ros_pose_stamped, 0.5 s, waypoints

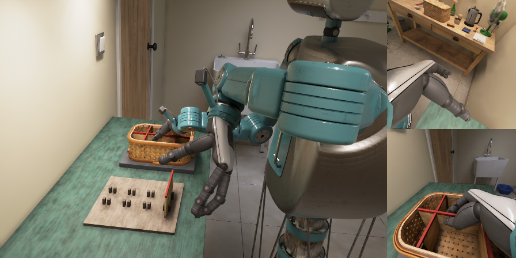R 529 -261 83, 68 -6 -73, -10 -99 -1, 0, tips 16 38 124, 22 52 125, 5 54 125. L 370 380 298, 72 31 -62, 62 -69 38, 96, tips 15 12 123, 21 -106 124, 4 -106 125. Base. Camera 325 898 623, 5 -92 -39, -99 -8 7
right_pose: {position: {x: 0.5289, y: -0.2612, z: 0.0829}, orientation: {x: 0.929, y: -0.049, z: 0.367, w: 0.016}}
right_gripper: {position: 0.0002}
right_thumb: {thumb_x: 0.0158, thumb_y: 0.0376, thumb_z: 0.1245}
right_index: {index_x: 0.0216, index_y: 0.0516, index_z: 0.1253}
right_middle: {middle_x: 0.0047, middle_y: 0.0540, middle_z: 0.1252}
left_pose: {position: {x: 0.3698, y: 0.3804, z: 0.2979}, orientation: {x: 0.809, y: 0.393, z: 0.436, w: 0.022}}
left_gripper: {position: 0.0960}
left_thumb: {thumb_x: 0.0151, thumb_y: 0.0120, thumb_z: 0.1231}
left_index: {index_x: 0.0212, index_y: -0.1056, index_z: 0.1242}
left_middle: {middle_x: 0.0041, middle_y: -0.1062, middle_z: 0.1253}
base: {forward: 0.0000, left: 0.0000, turn_left: 0.000}

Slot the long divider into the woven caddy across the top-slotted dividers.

right_pose: {position: {x: 0.5296, y: -0.2612, z: 0.0924}, orientation: {x: 0.929, y: -0.049, z: 0.367, w: 0.016}}
right_gripper: {position: 0.0033}
right_thumb: {thumb_x: 0.0156, thumb_y: 0.0365, thumb_z: 0.1245}
right_index: {index_x: 0.0217, index_y: 0.0527, index_z: 0.1253}
right_middle: {middle_x: 0.0047, middle_y: 0.0564, middle_z: 0.1255}
left_pose: {position: {x: 0.3698, y: 0.3805, z: 0.2984}, orientation: {x: 0.807, y: 0.391, z: 0.442, w: 0.021}}
base: {forward: -0.0004, left: 0.0004, turn_left: 0.000}
